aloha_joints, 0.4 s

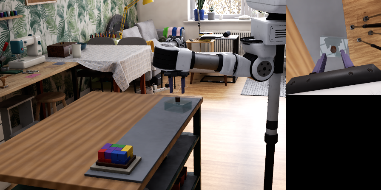R joints -14 99 86 121 -100 -89 4, 521 -301 975, 0 0 -100, -94 35 0, 45. Torso joints 660. Base. Camera 687 1490 1466, 0 -96 -27, -100 2 -4
[-0.248, 1.733, 1.501, 2.108, -1.750, -1.548, 0.068, 0.41, 0.660, 0.000, 0.000, 0.000]

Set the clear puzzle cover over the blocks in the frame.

[-0.242, 1.724, 1.514, 2.107, -1.737, -1.543, 0.065, 0.41, 0.660, 0.000, 0.000, 0.000]
